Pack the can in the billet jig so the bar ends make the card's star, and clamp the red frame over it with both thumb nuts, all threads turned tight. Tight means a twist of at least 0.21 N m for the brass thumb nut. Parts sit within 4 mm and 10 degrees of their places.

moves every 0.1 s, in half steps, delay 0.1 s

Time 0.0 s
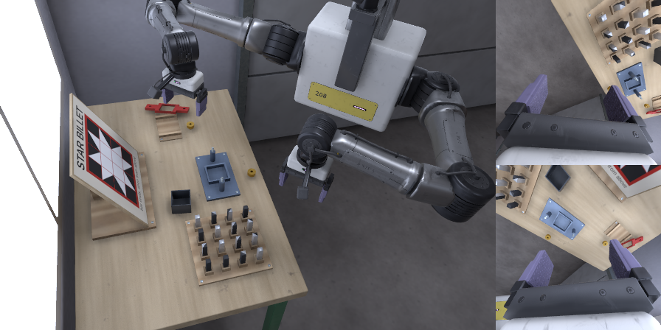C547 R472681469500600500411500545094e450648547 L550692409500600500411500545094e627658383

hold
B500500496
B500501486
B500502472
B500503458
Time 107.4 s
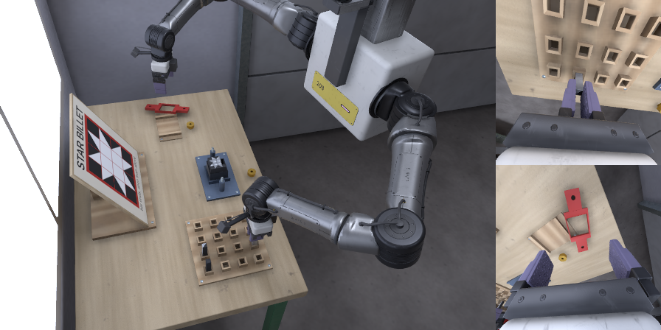C547 R445723548500600500512500599094e491657612 L524738403500600500474500596012e593674364

L496422510
L489404525e485452502
L477420560e454456516
L464450593
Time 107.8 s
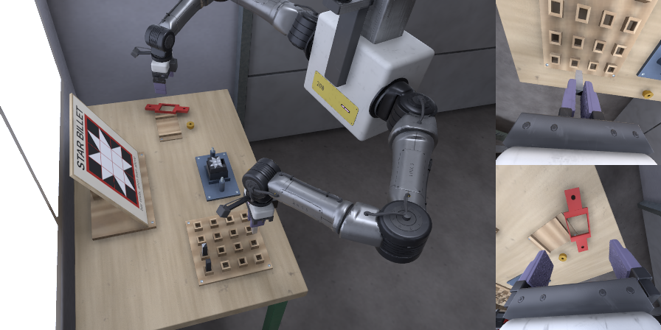C547 R445723548500600500512500599094e491657612 L522721409500600500473500596012e590666365

L457478616
L456492621
L455500618
L455500618e404502565
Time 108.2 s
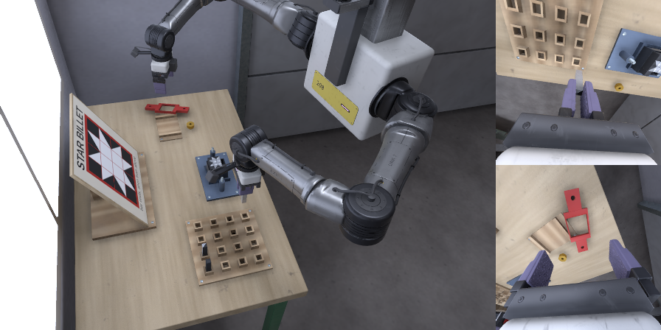C547 R445723548500600500512500599094e491657612 L513719433500600499473501596012e570665375

L455500618e408498571
L455500618e412500577
L458502615e420500582
L462502607
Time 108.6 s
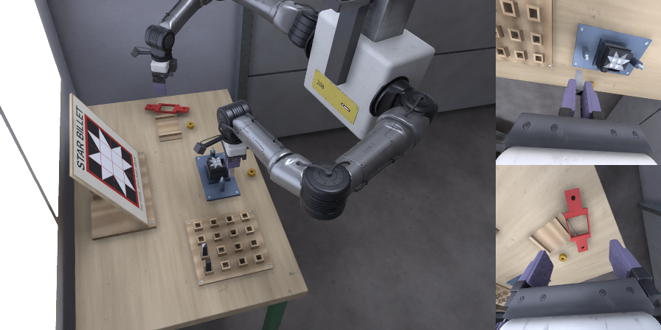C547 R445723548500600500512500599094e491656612 L505719457500600500473501596012e552665391

L470508580
L482516548
L493516518
L499508504
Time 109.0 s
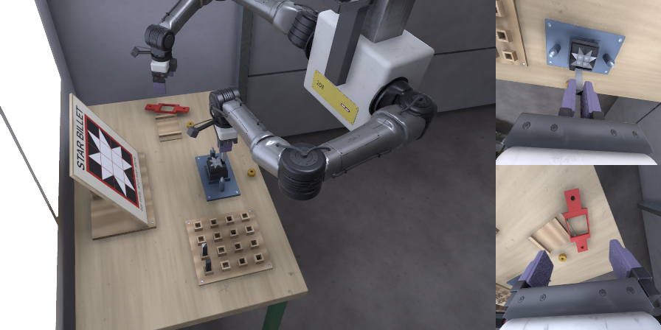C547 R445723548500600500512500599094e491657612 L500721469500600499473501596012e544667401

hold
hold
L500508500
L500516500
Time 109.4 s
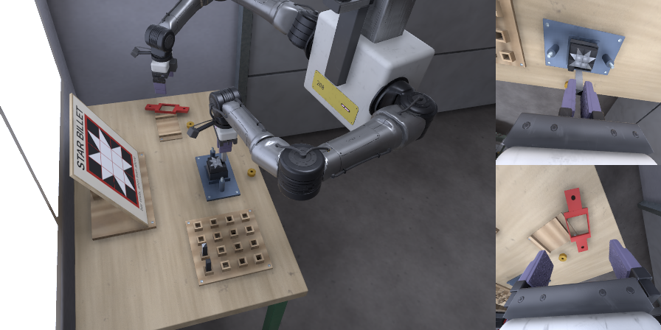C547 R445723548500600500512500599094e491657612 L500722469500600500473500596012e544667401

L498524499
L496526499
L496530499
L498532499
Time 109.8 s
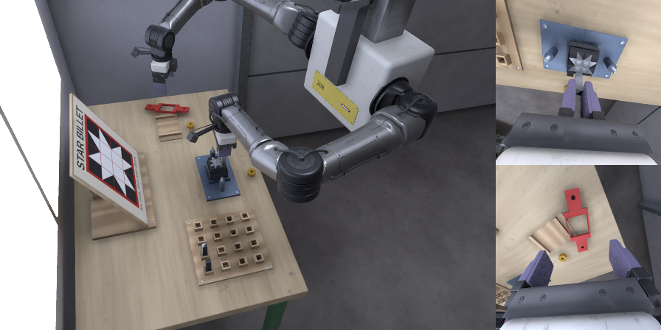C547 R445723548500600500512500599094e491657612 L500727469500600500473500596012e544671402

L500536500
L500536500
L500530497
L501522493
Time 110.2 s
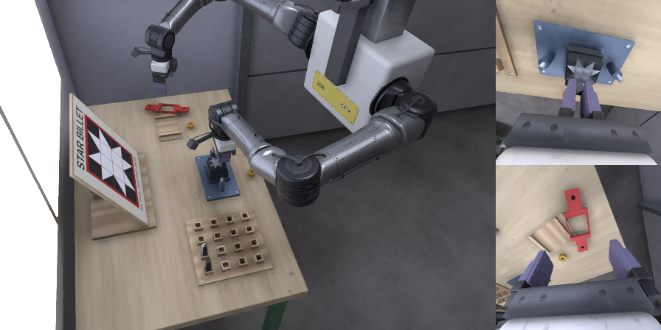C547 R445723548500600500512500599094e491657612 L500734469500600500474500596012e544675402

hold
hold
hold
L500500500
hold
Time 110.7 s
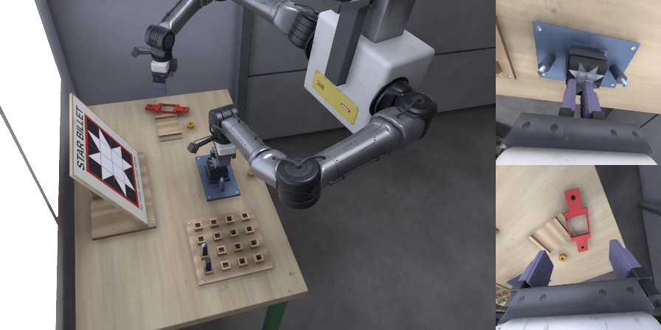C547 R445723548500600500512500599094e491657612 L500736468500600500474500596012e545676401

L500500500500498500511
hold
hold
hold
hold
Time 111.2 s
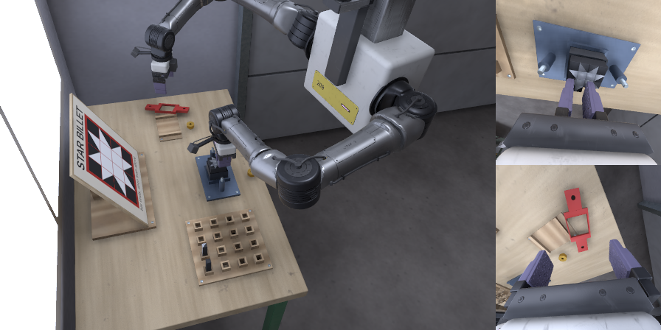C547 R445723548500600500512500599094e491657612 L500736468500600500473500596023e545676401

hold
L498488496
L498468487e505474488
L494464455
L488480410
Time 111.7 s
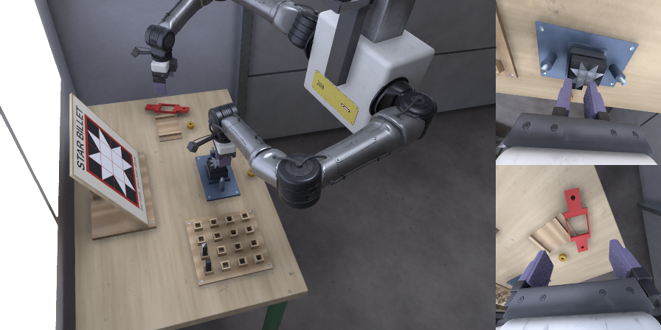C547 R445723548500600500512500599094e491657612 L500732467500600500473500596023e546672399

L486496376
L484500364
L482500362e557494441
L481500364e552490450
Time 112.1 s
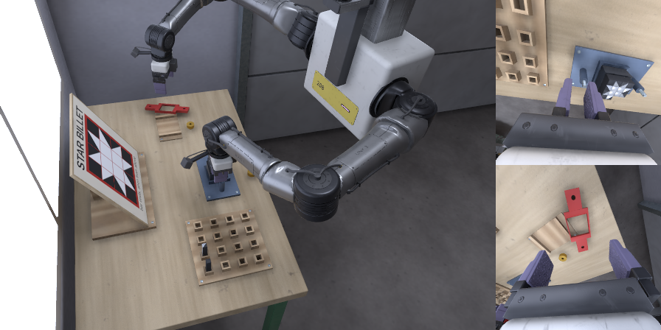C547 R445723548500600500512500599094e491657612 L497731445500600500473500596023e554672389

L482500362e548494457
L484500364e546498463
L482500365e539498470
L483504368e526502480
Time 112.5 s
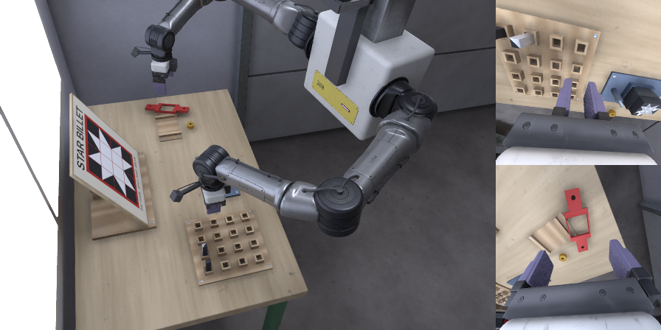C547 R445723548500600500512500599094e491656612 L493730417500600500473500596023e564671379

L487512390500500500500e519510487
L491528431e505514497
L495534469
L498522493
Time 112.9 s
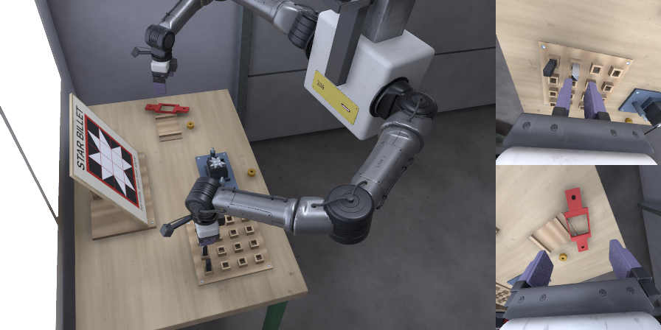C547 R445723548500600500512500599094e491656612 L490733394500600501473500596023e568672376

hold
hold
L500510500
L499520502
